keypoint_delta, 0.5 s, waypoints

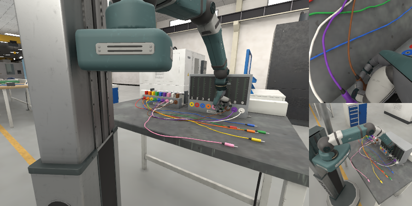R 441 217 840, 68 72 -10, -64 66 41, 0, tips 18 36 106, 19 57 108, 6 45 63. Base. Camera 260, 0 20 98, 100 0 0

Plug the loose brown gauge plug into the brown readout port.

R508497510503497499497503503t503524484i505477482m500500500 B500500500
